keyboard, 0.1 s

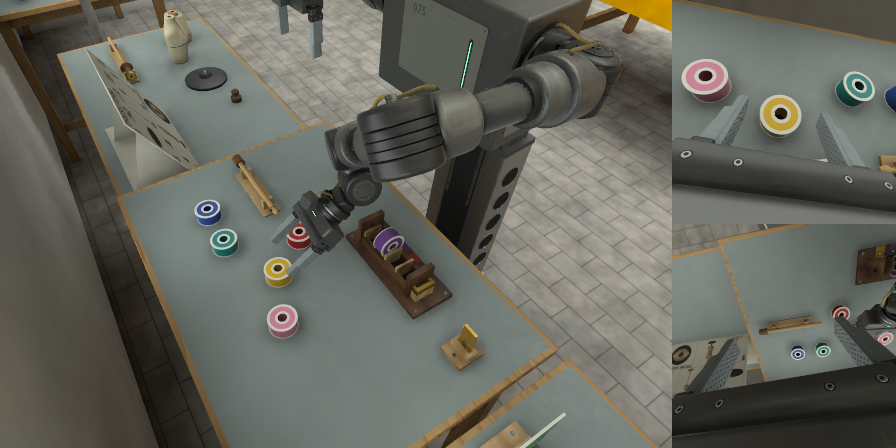R -74 441 886, 0 100 0, 58 0 -82, 110. L -104 729 571, -70 63 -34, -43 0 90, 80. Camera 795, 0 75 67, 100 0 0

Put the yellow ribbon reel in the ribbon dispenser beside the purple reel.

L> a3 f11 s1
